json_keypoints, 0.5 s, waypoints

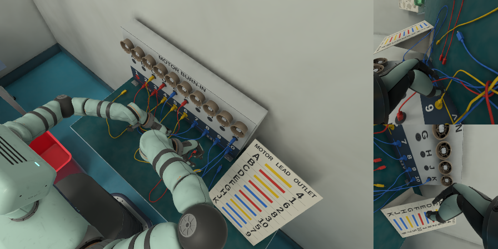R 464 -218 302, -2 -57 -82, 100 -3 0, 12, tips 13 22 104, 13 57 105, 6 36 62. L 551 12 91, 57 2 -82, -2 100 1, 12, tips 13 -22 105, 13 -57 105, 6 -36 62. Base. Camera 227 -337 1075, 37 27 -89, 65 -76 4
{"right": {"points": [466.0, -148.8, 400.5, 448.0, -217.0, 302.0, 480.1, -218.1, 302.2], "thumb": [12.5, 21.8, 104.0], "index": [13.1, 56.6, 105.4], "middle": [5.6, 36.5, 61.8]}, "left": {"points": [482.9, 10.4, 189.6, 551.0, 28.3, 91.1, 551.6, -3.7, 90.9], "thumb": [12.7, -21.7, 104.6], "index": [12.5, -56.5, 105.3], "middle": [5.5, -36.1, 62.2]}, "base": [0.0, 0.0, 0.000]}

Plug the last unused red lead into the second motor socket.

{"right": {"points": [466.1, -148.9, 400.4, 447.9, -217.0, 301.9, 480.4, -218.1, 302.1], "thumb": [12.3, 21.7, 104.0], "index": [12.9, 57.1, 105.4], "middle": [5.5, 36.5, 62.0]}, "left": {"points": [494.9, -97.8, 168.4, 564.2, -78.8, 71.0, 565.5, -111.2, 71.0], "thumb": [12.8, -21.5, 104.3], "index": [12.3, -57.1, 105.2], "middle": [5.5, -36.2, 62.4]}, "base": [0.0, 0.8, 0.000]}
